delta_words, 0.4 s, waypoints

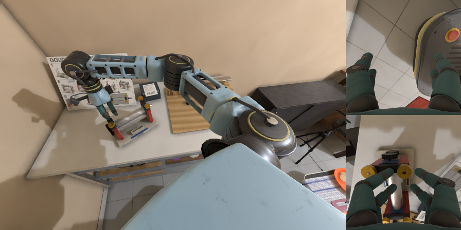R -287 404 338, 0 100 -1, -58 1 81, 38, tips 18 -26 130, 19 29 130, -19 22 131, -19 -22 131. L -235 982 -249, 0 100 0, 72 0 70, 112, tips 19 66 131, 19 -66 131, -19 -66 131, -19 66 131. Base. Head -44 52. Camera 1355, 0 78 62, 100 0 0

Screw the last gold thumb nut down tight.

R right 18 up 7 away 17 tipaway 0 close 11t500505500i500492500m500498499r500502500 L right 0 tipaway 0 B500500500
